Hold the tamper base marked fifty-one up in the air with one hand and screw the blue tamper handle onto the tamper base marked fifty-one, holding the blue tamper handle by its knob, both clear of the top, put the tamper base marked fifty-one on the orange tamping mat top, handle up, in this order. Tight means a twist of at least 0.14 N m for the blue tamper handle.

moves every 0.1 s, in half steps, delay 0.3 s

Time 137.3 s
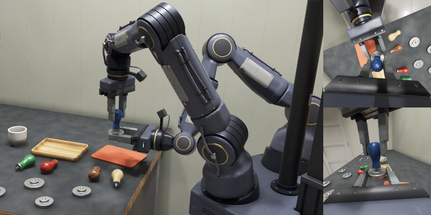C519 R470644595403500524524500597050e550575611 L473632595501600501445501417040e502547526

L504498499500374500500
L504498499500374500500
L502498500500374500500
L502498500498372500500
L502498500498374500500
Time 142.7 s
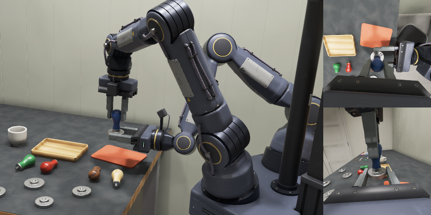C519 R470644595403500524524500597050e550575611 L473632595500600501589501455035e507544530

L504498499500628502500
L502498500500630502500
L502498500500626500500e481512492
L502498500500624500500
L502498500500604500510
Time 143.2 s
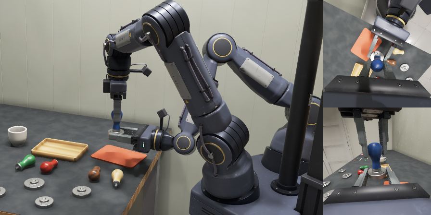C519 R470644595403500524524500597050e550575611 L473632595500600501499501400035e505545528

L504498499500526502506
L504498499500444502500
L504498499500394500500
L502498500500378500500
L502498500500374500500
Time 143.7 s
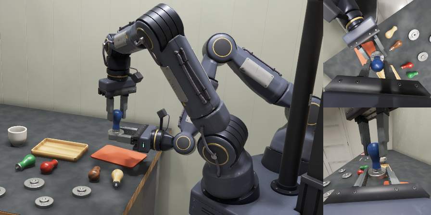C519 R470644595403500524524500597050e550575611 L473632595500600500425500434043e502547526

L504498499500372500500
L504498499500372500500
L502498500500374500500
L502498500500372500500
L502498500500372500500
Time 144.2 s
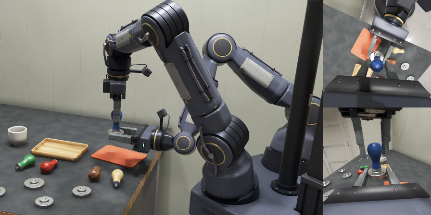C519 R470644595403500524524500597050e550575611 L473632595500600500518500402041e505545528

L504498499500372500500
L502498500500374500500
L504498499500372500500
L502498502500372500500
L504498499500374500500
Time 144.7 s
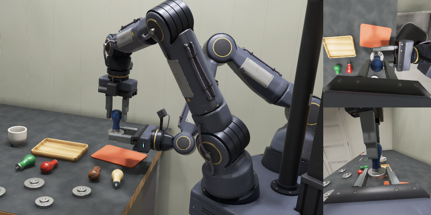C519 R470644595403500524524500597050e550575611 L473632595500600500596500472041e508544530

L502498500500374500500
L504498499500374500500
L502498500500374500500
L504500499500374500500
L504498499500372500500
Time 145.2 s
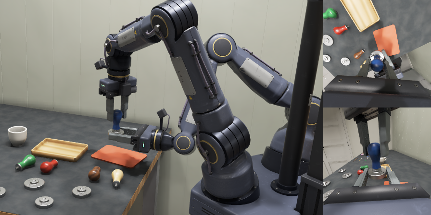C519 R470644595403500524524500597050e550575611 L473632595500600500566500575041e510542532

L504498499500372500500
L502498500500374500500
L502498500500374500500
L502498500500374500500
L504498499500372500500
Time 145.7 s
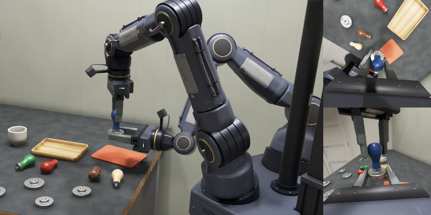C519 R470644595403500524524500597050e550575611 L473632595500600500452500588041e513541535

L502498500500376500500e505498505
L504498501500378500500
L502498500500394502490
L504498499500430502500
L504498499500468500500
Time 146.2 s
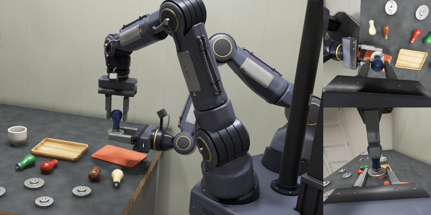C519 R470644595403500524524500597050e550575611 L473632595501600500400501507041e515540537

hold
L502500500500498500500
hold
L504498499500500500494
hold
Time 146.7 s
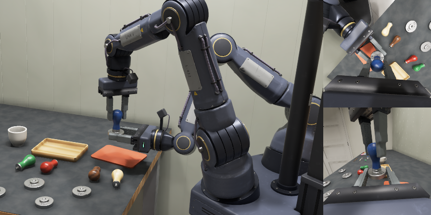C519 R470644595403500524524500597050e550575611 L473632595500600500411500454035e516540538

hold
L502498500500528500500
L502500500500560500500
L502500500500594500500
L504498499500612500500
L504498499500624500500
L504498499500628500500
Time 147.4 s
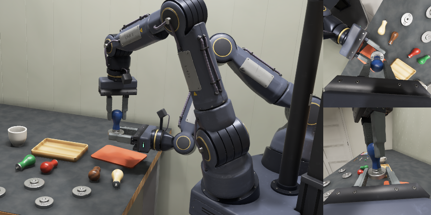C519 R470644595403500524524500597050e550575611 L473632595500600500402500480034e516540538

L504500501500626500500
L504500501502628500500
L504498499500628498500
L504498499500628500500
L504500499500628500500
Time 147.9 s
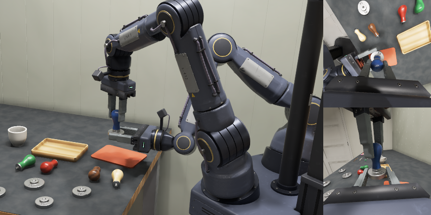C519 R470644596403500524524500597050e550575611 L473632595500600500437500578034e513541535

L504500499500624500500
L502500500500626500500
L504498499500628500500
L504498499500628500500
L504498499500626500500
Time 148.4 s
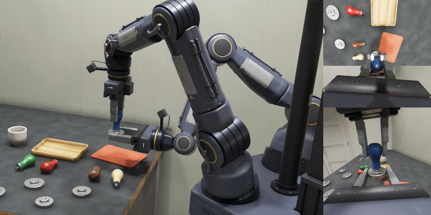C519 R470644595403500524524500597050e550575611 L473632595500600500542500591034e511542533

L504500499500626498500
L504500499500622498500
L504498499500604498500
L504498499500586500500
L504498499500580500500
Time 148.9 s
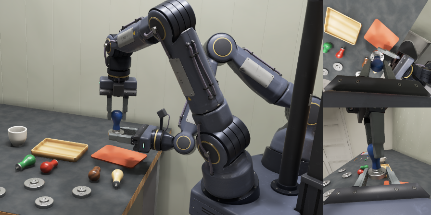C519 R470644595403501524524499597050e550575611 L473632595500600500600500501034e509543531

L504500499500580500500
L502500500500576498500
L504500499500568500500
L502498500500550500500
L504498499500530500500
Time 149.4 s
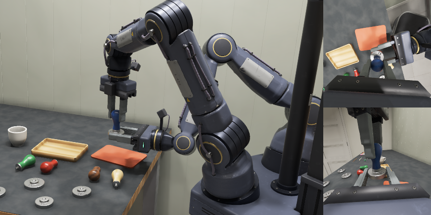C519 R470644596403500525525500597050e550575611 L473632595500600500574500433035e507544530

L502500500500520500500
L504500499500520502500
L504498499500520502500
L504498499500518500500
L502498500500518500500
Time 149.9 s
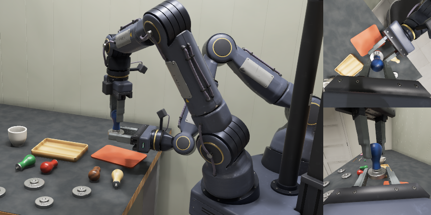C519 R470644596403500525525500597050e550575611 L473632595500600500548500412035e506545529

L502500500500516500500
L502498500500516500500
L502498500500516500500
L502498500500516500500
L504500499500516500500
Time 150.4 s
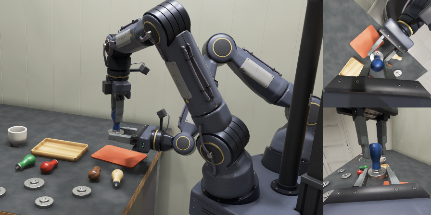C519 R470644596403500525525500597050e550575611 L473632595500600500536500407035e506545529

hold
hold
hold
R502496500500498500517
hold
